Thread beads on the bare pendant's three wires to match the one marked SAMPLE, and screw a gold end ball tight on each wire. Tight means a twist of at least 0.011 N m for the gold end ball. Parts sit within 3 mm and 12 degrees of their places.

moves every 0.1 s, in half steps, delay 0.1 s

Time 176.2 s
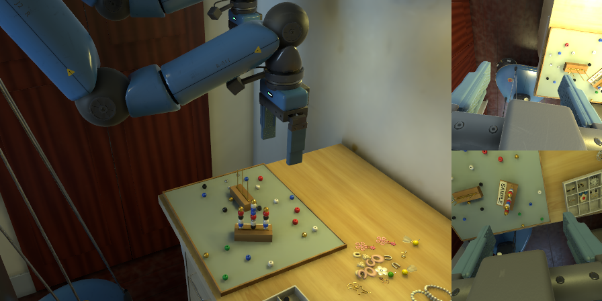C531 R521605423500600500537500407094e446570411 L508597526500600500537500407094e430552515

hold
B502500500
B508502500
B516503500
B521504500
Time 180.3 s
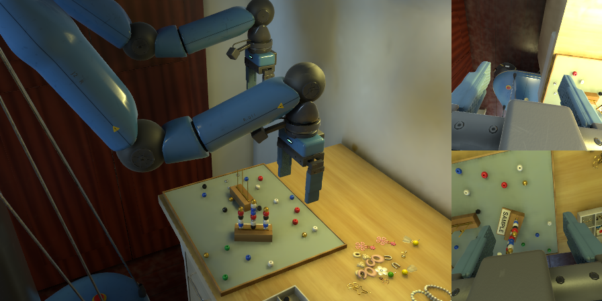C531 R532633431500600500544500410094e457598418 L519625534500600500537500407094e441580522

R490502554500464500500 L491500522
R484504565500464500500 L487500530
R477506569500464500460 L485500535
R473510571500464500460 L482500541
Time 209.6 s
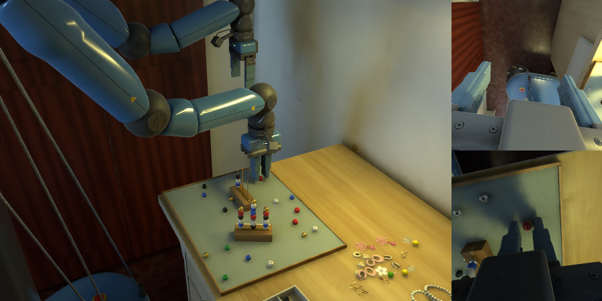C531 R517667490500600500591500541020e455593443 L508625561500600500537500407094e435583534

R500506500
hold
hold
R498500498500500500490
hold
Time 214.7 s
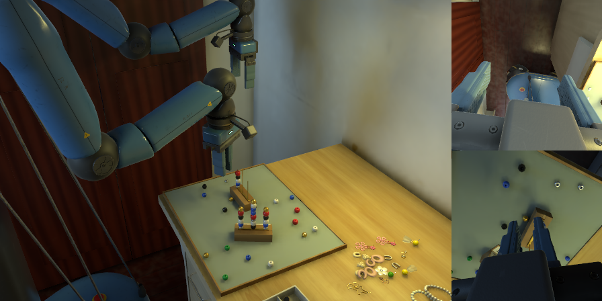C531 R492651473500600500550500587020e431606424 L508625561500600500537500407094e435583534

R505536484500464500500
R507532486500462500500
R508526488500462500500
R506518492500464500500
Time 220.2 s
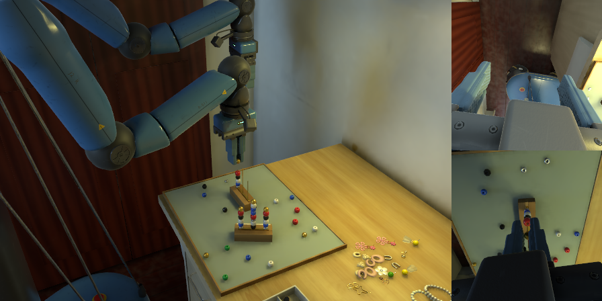C531 R501644476500600500588500548011e438603429 L508625561500600500537500407094e435583534

R500500500500516500500
hold
R500498500500502500500
hold
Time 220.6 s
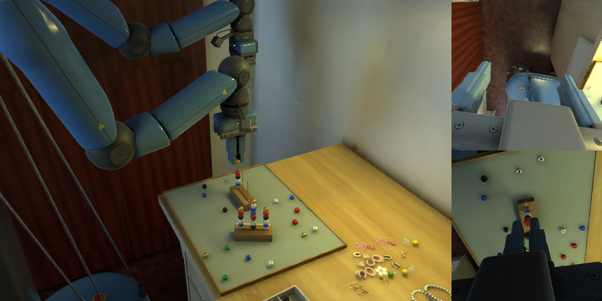C531 R501644476500600500591500541011e439603429 L508625561500600500537500407094e435583534

hold
R498516500
R498528500
R498524500
R500514500
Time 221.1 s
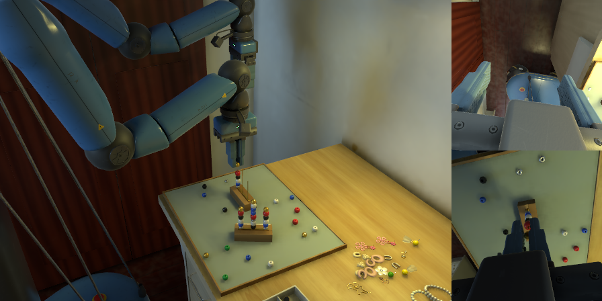C531 R501647477500600500591500541011e438603429 L508625561500600500537500407094e435583534

R500508500
R500506500500502500500
R500504500500516500500
R502502500500532500500
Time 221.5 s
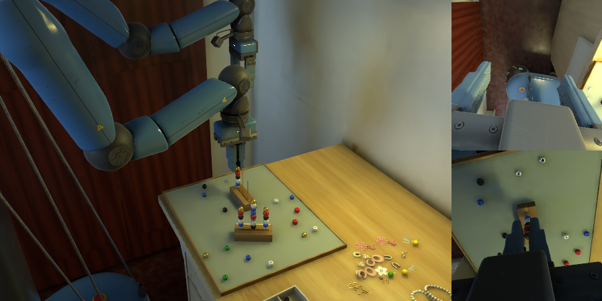C531 R501650477500600500591500540011e438604429 L508625561500600500537500407094e435583534

R502502500500538500500
R502502500500538500500
R504502500500538500500
R504502500500538500500
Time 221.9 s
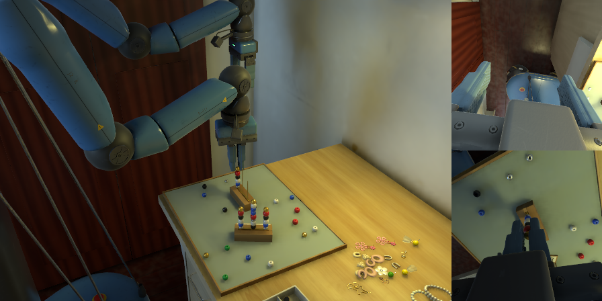C531 R501650477500600500599500512011e438603429 L508625561500600500537500407094e435583534

R502500498500538500500
R502500498500538500500
R502502498500538500500
R502500498500538500500
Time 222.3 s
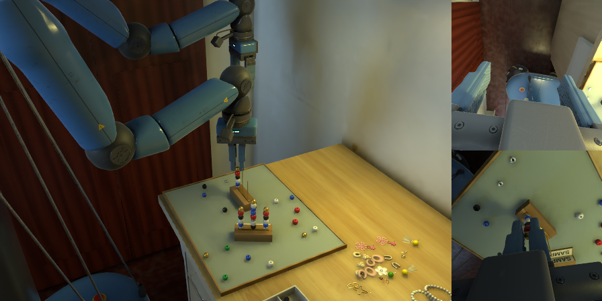C531 R502650477500600500599500486011e439603429 L508625561500600500537500407094e435583534

R502500498500538500500
R504500498500536500500
R502500500500522500500
hold
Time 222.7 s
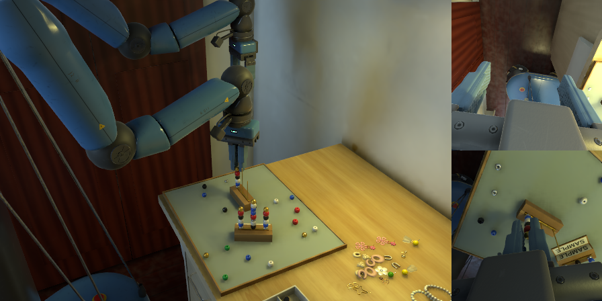C531 R503650476500600500591500458011e439603429 L508625561500600500537500407094e435583534

R500500500
hold
R500500500502500500506
hold
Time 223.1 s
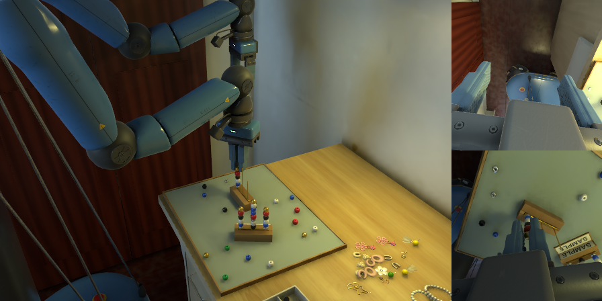C531 R503650476500600500590500456011e439603429 L508625561500600500537500407094e435583534

hold
hold
hold
hold
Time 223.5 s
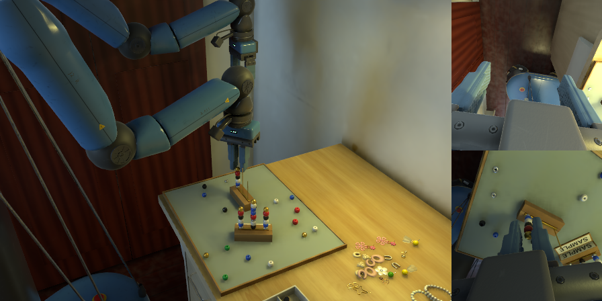C531 R503650476500600500590500456017e439603429 L508625561500600500537500407094e435583534

R498500498500496500500
R496498492500484500500
R493496486500468500500
R494496488500440500500
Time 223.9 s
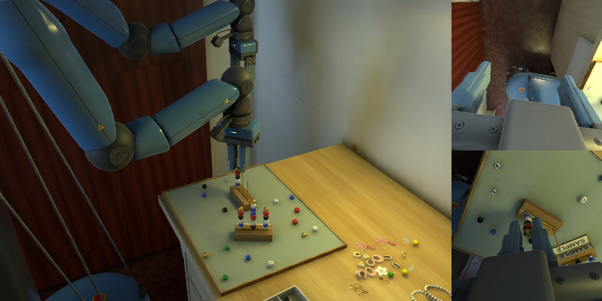C531 R502650475500600501595500468017e438604428 L508625561500600500537500407094e435583534

R498498496500416500500
R500500500498408500500
R500500500498406500500
R500498502500406500500
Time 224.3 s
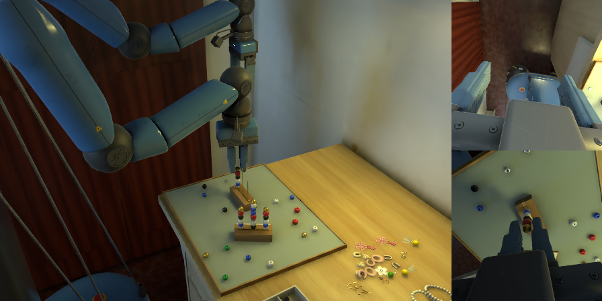C531 R502650474500600500597500526017e438604428 L508625561500600500537500407094e435583534

R500498500500406500500
R498500500500404500500
R498500500502404500500
R500500500502406500500
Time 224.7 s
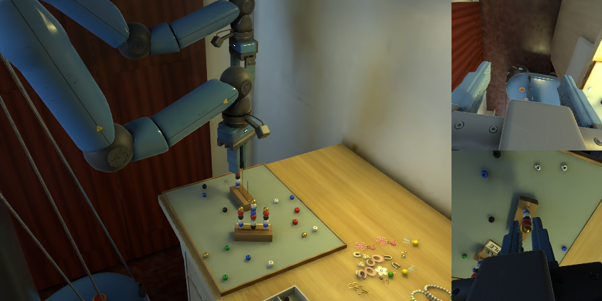C531 R501650474500600500555500584017e438604428 L508625561500600500537500407094e435583534

R500498500500412500500
R500498500500446500500
R500500500500482498500
hold
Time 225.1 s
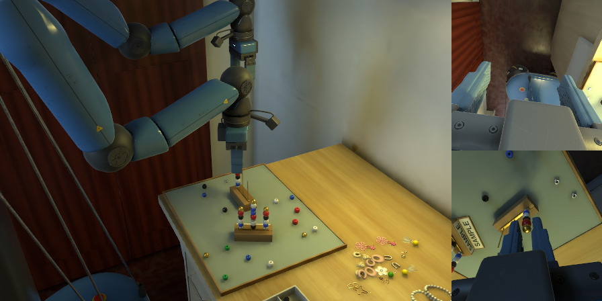C531 R502649474500600500506500600017e438604428 L508625561500600500537500407094e435583534

R500500500500500500492
hold
hold
hold
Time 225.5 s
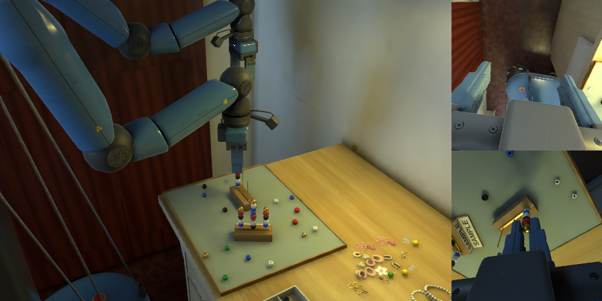C531 R502650474500600500506500600011e438604428 L508625561500600500537500407094e435583534

hold
hold
R498498500500544500500
R498498500500586500500
R500500500500598500500
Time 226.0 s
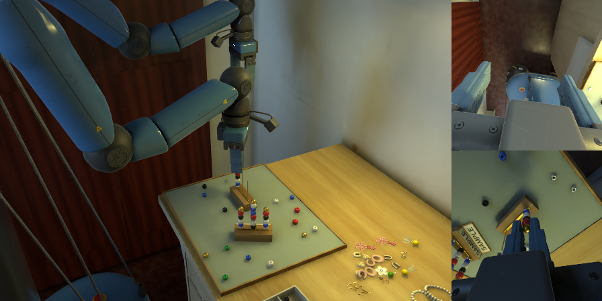C531 R502649474500600500538500593011e438604428 L508625561500600500537500407094e435583534

R500500500500600500500
R500498500500602500500
R500500500500600500500
R500500500500600500500
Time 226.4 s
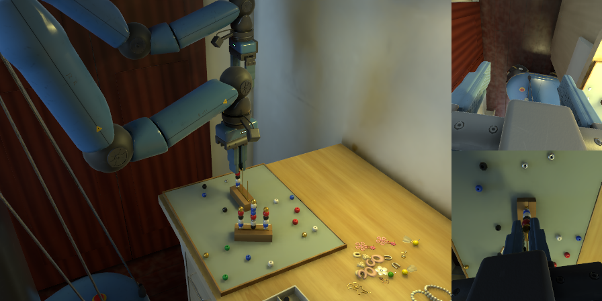C531 R502649474500600500587500549011e438604428 L508625561500600500537500407094e435583534

R498498500500600500500
R498500500500600500500
R500500500500600500500
R500500500500600500500
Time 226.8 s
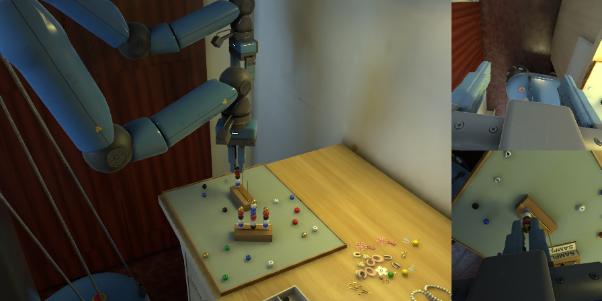C531 R502650474500600500594500465011e437604428 L508625561500600500537500407094e435583534

R500500500500600500500
R500500500500600500500
R500500500502600500500
R500500500502600500500
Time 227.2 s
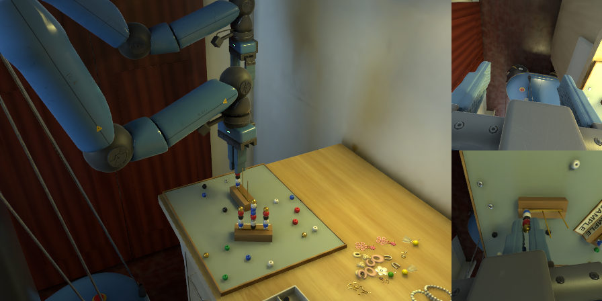C531 R502650474500600500551500414011e438604428 L508625561500600500537500407094e435583534

R500500500500600502500
R500500500500600502500
R500500500500600500500
R498500498500600500500
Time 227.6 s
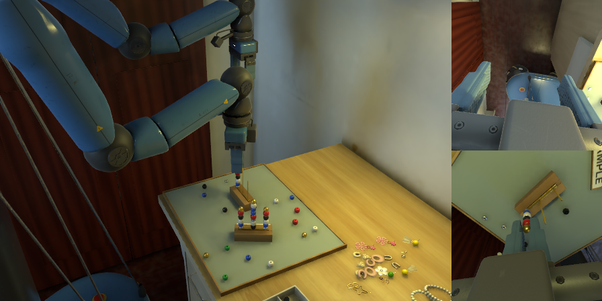C531 R502650474500600500467500406011e438604428 L508625561500600500537500407094e435583534

R498500498500600500500
R500500500500600500500
R500500500500600500500
R500500500500598500500
